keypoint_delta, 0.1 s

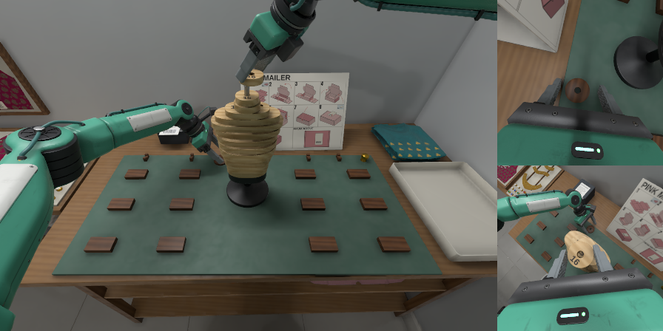R 6 175 464, -45 81 37, 63 1 77, 50. L -108 547 632, 57 82 -1, 4 -4 -100, 74. Base. Head 0 44. Camera 1397, 0 70 72, 100 0 0

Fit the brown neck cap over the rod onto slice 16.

R493505519505500506492501491 L497518502501500500501500500 B500500500 E501500
